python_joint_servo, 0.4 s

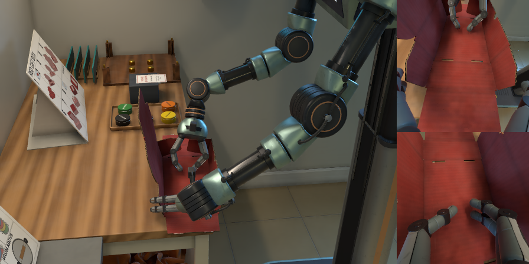R joints 7 -10 65 30 -61 -8, 471 -19 21, 20 58 -79, 98 -12 16, 21, tips 0 -18 143, 12 20 146, -12 21 144. L joints 22 10 38 62 -79 -29, 473 166 34, -1 -77 -64, -100 1 0, 126, tips 0 102 126, 12 -100 130, -12 -100 130. Torso joints 915. Base. Camera 554 1179 834, -8 -86 -50, -100 10 0
right.servo_j([0.115, -0.172, 1.128, 0.515, -1.071, -0.144])
right.gripper.move(0.021)
right.move_thumb(0.000, -0.018, 0.143)
right.move_index(0.012, 0.020, 0.146)
right.move_middle(-0.012, 0.021, 0.144)
left.servo_j([0.389, 0.183, 0.657, 1.074, -1.373, -0.505])
left.gripper.move(0.126)
left.move_thumb(0.000, 0.102, 0.126)
left.move_index(0.012, -0.100, 0.130)
left.move_middle(-0.012, -0.100, 0.130)
torso.move(0.915)
base.move(0.000, 0.000, 0.000)

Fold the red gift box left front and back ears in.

right.servo_j([0.123, -0.165, 1.094, 0.520, -1.067, -0.144])
right.gripper.move(0.031)
right.move_thumb(0.000, -0.024, 0.145)
right.move_index(0.012, 0.024, 0.146)
right.move_middle(-0.012, 0.024, 0.147)
left.servo_j([0.390, 0.175, 0.655, 1.066, -1.365, -0.500])
left.move_index(0.012, -0.102, 0.128)
left.move_middle(-0.012, -0.102, 0.128)
